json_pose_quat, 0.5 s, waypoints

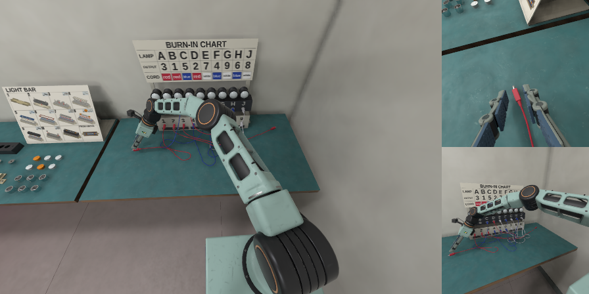R 596 535 57, 0 61 -79, 100 1 1, 30. Camera -3 130 708, 64 -4 -77, -6 -100 0
{"arm": {"position": [0.596, 0.535, 0.057], "rotation": [0.228, -0.665, -0.673, -0.230], "gripper": 0.030}}

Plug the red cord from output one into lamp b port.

{"arm": {"position": [0.596, 0.543, 0.026], "rotation": [0.242, -0.616, -0.719, -0.210]}}
